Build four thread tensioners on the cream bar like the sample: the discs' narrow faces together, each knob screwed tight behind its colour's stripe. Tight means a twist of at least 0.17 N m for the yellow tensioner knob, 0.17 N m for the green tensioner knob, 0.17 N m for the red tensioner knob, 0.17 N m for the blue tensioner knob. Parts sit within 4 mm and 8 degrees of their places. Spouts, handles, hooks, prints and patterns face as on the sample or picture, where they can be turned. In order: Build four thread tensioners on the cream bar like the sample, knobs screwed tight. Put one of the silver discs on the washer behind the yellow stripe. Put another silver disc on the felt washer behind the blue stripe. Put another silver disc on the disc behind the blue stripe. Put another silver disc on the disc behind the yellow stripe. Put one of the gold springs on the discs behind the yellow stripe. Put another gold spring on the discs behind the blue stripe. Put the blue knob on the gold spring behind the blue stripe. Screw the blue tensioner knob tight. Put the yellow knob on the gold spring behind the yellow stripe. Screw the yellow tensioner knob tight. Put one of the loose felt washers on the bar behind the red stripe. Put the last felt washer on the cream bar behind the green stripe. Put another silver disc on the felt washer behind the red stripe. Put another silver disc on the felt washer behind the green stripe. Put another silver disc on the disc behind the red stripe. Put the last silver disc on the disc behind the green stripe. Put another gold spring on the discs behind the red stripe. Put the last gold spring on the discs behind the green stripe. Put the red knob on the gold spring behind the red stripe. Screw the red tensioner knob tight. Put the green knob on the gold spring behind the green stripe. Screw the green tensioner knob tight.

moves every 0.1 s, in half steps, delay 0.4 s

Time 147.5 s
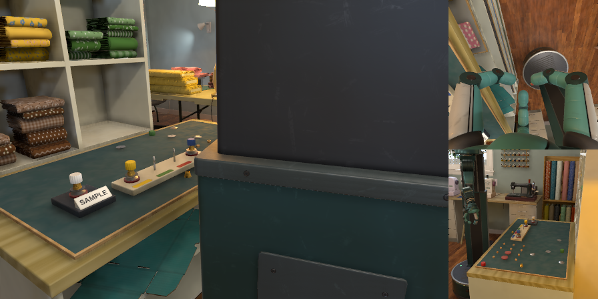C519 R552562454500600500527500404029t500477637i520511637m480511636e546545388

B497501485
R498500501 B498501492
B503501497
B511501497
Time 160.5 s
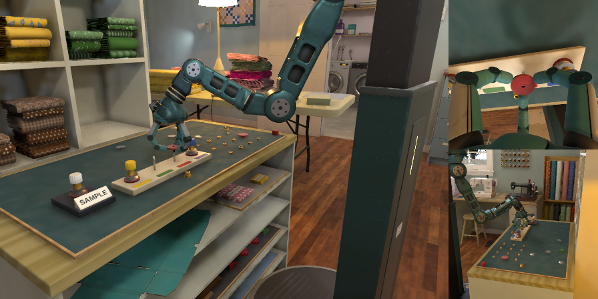C519 R461576473500600500595500530039t500472637i524514637m476514637e539543476

hold
hold
R500506500
R500514500
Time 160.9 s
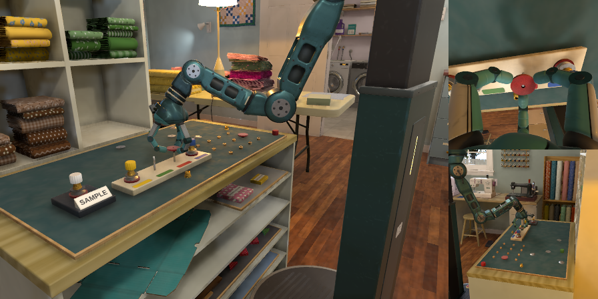C519 R461577473500600500595500530039t500472637i524514637m476514637e540543476

R500522500
R500528500
R502530499
R500522500
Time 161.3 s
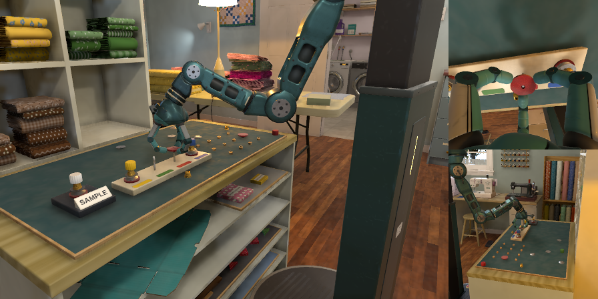C519 R461578473500600500595500530039t500472637i524514637m476514637e540543476

R500510500
hold
hold
R500500500
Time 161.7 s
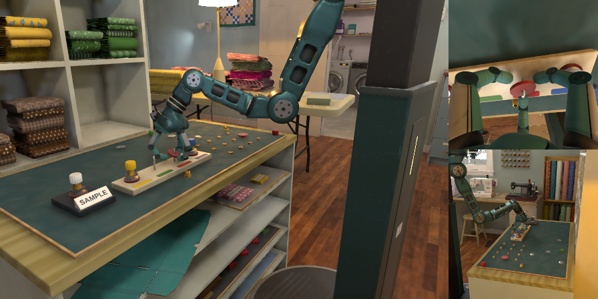C519 R461584473500600500595500530038t500472637i523514637m476514637e542543476

Rt500496500i504503500m496502500
hold
hold
hold
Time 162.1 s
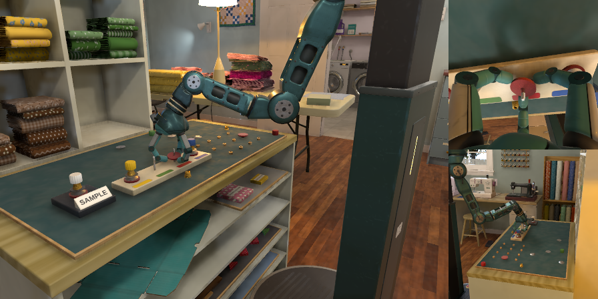C519 R461584473500600500595500530038t500472637i523513637m476514637e542544476

hold
hold
R500484500i499499499m501499499
R500468500
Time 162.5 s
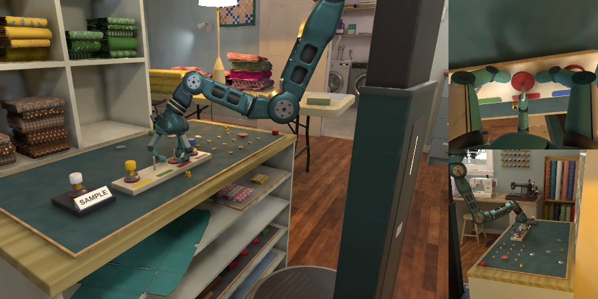C519 R461584473500600500595500530047t500468637i527516637m473516637e542544476

R502450503
R507438510500502500500
R522442534500508500500
R540454558499514498500
R551472574499520498500
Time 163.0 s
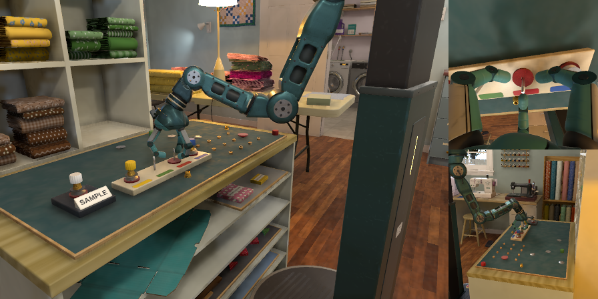C519 R461580473500600500595500530046t500468637i527515636m473515636e541543476

R556488583502524499500
R558496586502524499500
R558500586501526497500
R558502586501528497500
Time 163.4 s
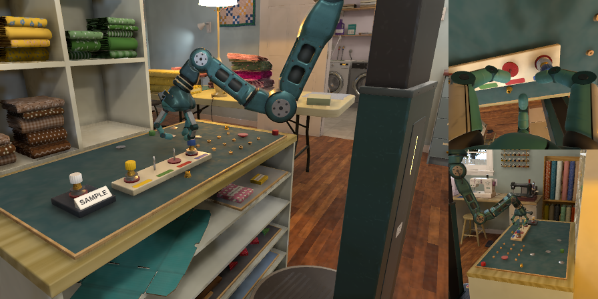C519 R467568482499600499597501523045t500468637i527515636m473515636e541543478

R557504584502528499500
R559506583502530499500
R557506584502530499500
R557506584502530499500
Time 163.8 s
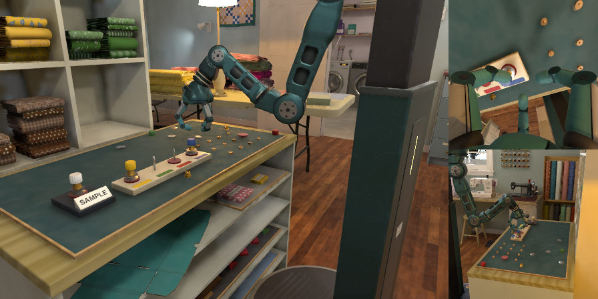C519 R480567501500600499600500503045t500468637i527515636m473515636e549545482

R558508586502532499500
R558510586502532499500
R557514584502530499500
R556518583502530499500
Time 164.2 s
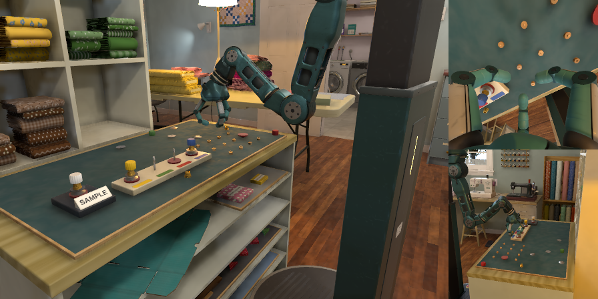C519 R493568519500600500598500480045t500468637i527515636m473515636e556547485

R555524581502530499500
R549530575502526499500
R542536565502520499500
R531544544502514499500
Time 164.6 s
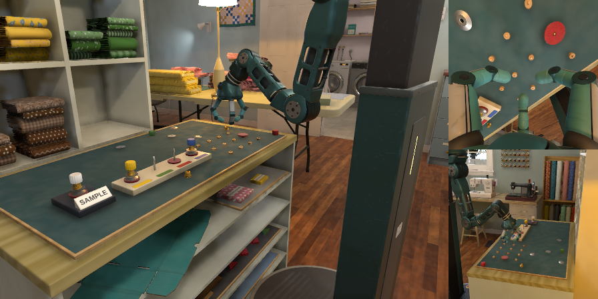C519 R506571538500600500591500458045t500468637i527515636m473515636e559547487

R518548524500508500500
R507540510
R502528503503502501500
R500516500
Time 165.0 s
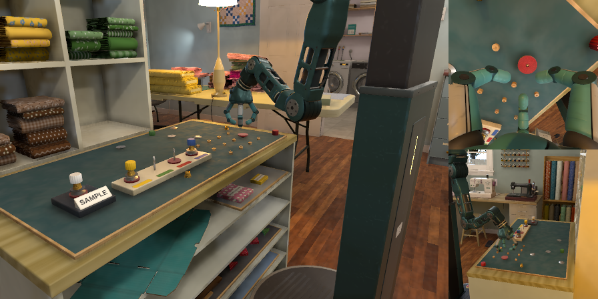C519 R517578554500600500581500442045t500468637i527515636m474515636e561546491

hold
hold
hold
hold
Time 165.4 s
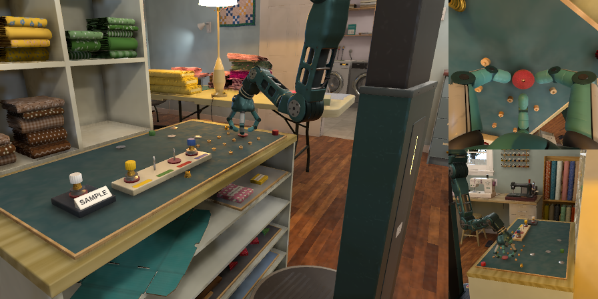C519 R518586556500600500580500440045t500468637i527515636m474515636e563547490

R499510498
R499520498t500501500i499499501m501499501
R500518500t500504500i497498501m503498501
R500510500
Rt500501500i499500500m501500500
Rt500501499i499500499m501500499
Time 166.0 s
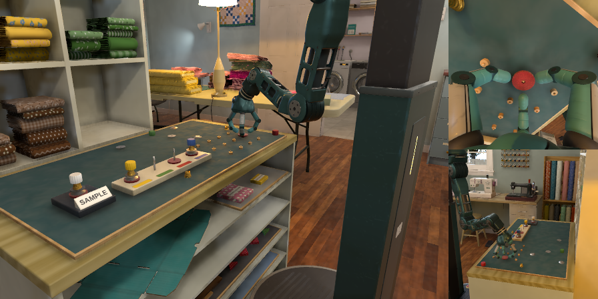C519 R518587556500600500580500440045t500468637i527515636m474515636e563547489

hold
Rt500501500
hold
hold
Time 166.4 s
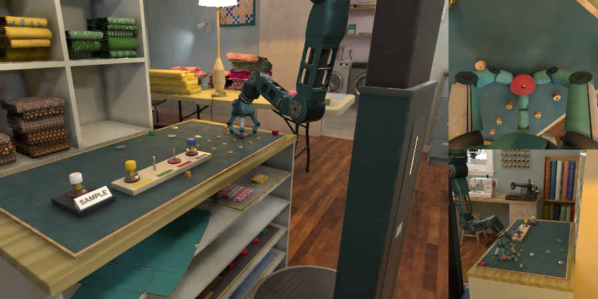C519 R518590556500600500580500440040t500472637i524514637m476514637e563547488

R500490500
R500480500
R495466496500498500500
R491456487499494498500
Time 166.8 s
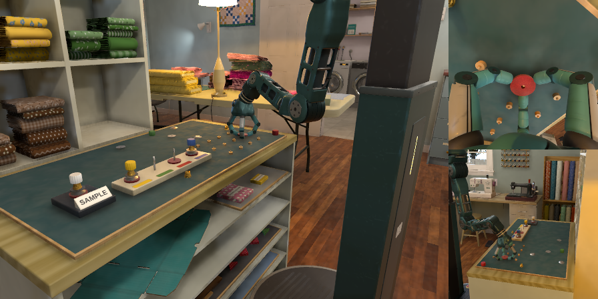C519 R518590555500600500580500440039t500472636i524514636m476514636e563547488

R480452470499490498500
R467454452500484500500
R455458434500476500500
R447464422498470501500
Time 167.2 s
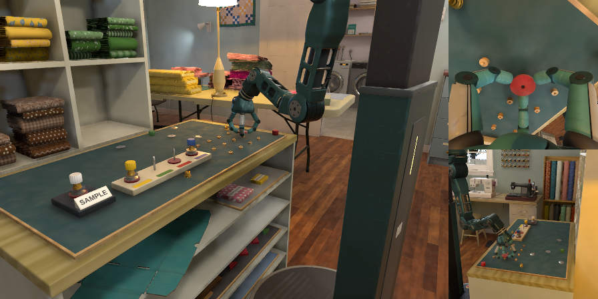C519 R518586555500600500580501440039t500472636i524514636m476514636e563547489

R443472416498468501500
R441478412499468498500
R440484410499466498500
R441486412498464501500
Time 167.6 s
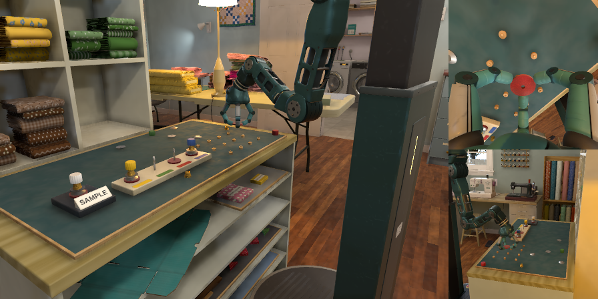C519 R512577547500600501586500448039t500472636i524514636m476514636e561547488

R441488412498466501500
R438490412498466501500
R440494410498466501500
R440494410498468501500
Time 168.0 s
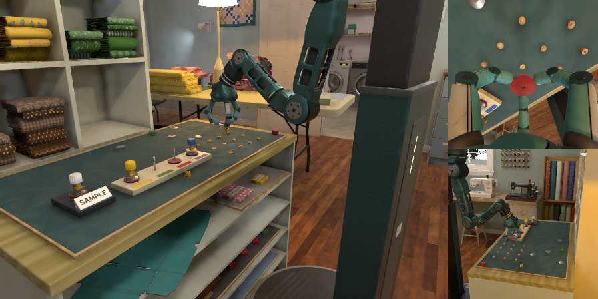C519 R498570526501600501597499474039t500472636i524514636m476514636e558547485

R440496410498468501500
R438496412498470501500
R440498410498472501500
R440498410498472501500
